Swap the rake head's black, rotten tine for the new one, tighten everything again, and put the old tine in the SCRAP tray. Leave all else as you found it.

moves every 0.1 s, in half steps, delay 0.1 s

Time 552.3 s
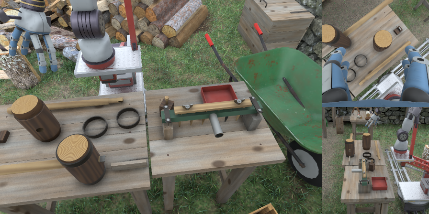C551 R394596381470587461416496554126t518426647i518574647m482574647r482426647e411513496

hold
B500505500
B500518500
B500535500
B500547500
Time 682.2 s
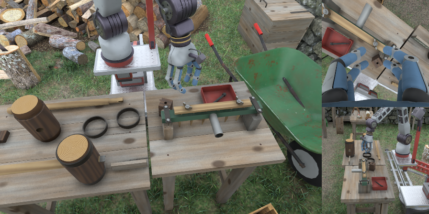C551 R514618377519595476423500436044t518469647i518529647m482530647r482471647e448512461

R470460540466502471500t500488500i500513500m500512500r500487500
R477470529475502478500t500490500i500511500m500511500r500489500
R490484515485502490500t500494500m500507500
Rt500498500r500496500
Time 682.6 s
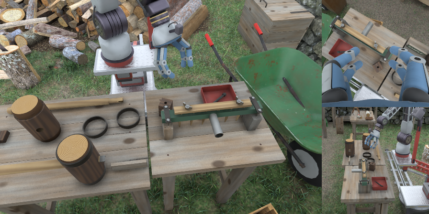C551 R509610384535582456422500438072t518455647i518543647m482543647r482457647e435510477

R500500498500500500500
R500500500
hold
Ri500501500
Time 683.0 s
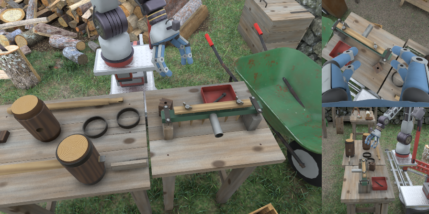C551 R508610384536582455422500438075t518454647i518545647m482545647r482455647e435510477

hold
hold
hold
hold
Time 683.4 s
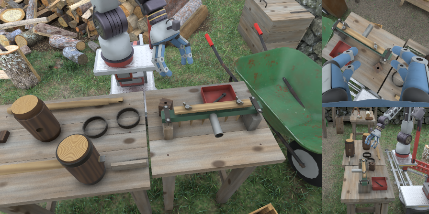C551 R508610384536582455422500438075t518454647i518545647m482545647r482455647e435510477

hold
hold
hold
hold
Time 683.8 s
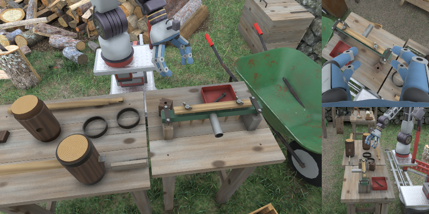C551 R508610384536582455422500438075t518454647i518545647m482545647r482455647e435510477

done
